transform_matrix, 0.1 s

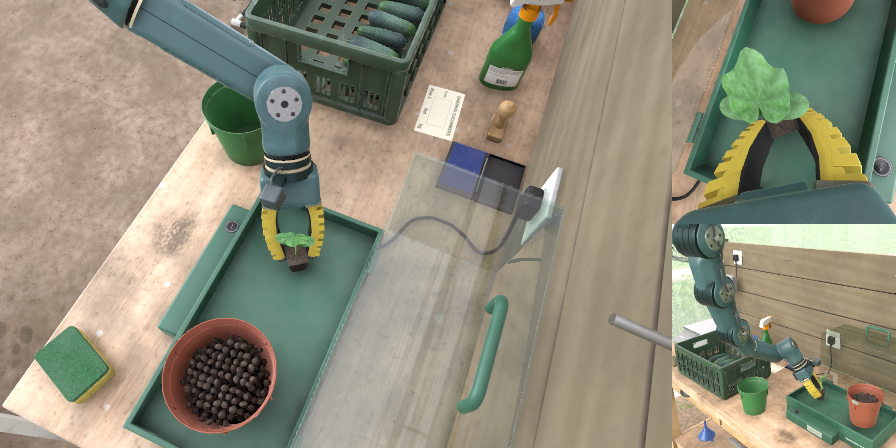R 414 -93 76, 27 -49 -83, -87 -49 0, 29. Camera 566 -347 733, -16 44 -89, 92 39 3
matrix: 0.406 -0.872 0.274 0.414 -0.723 -0.489 -0.487 -0.093 0.559 0.000 -0.829 0.076; gripper: 0.029

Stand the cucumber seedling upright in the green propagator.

matrix: 0.406 -0.871 0.275 0.414 -0.723 -0.491 -0.486 -0.092 0.558 -0.001 -0.830 0.074; gripper: 0.028
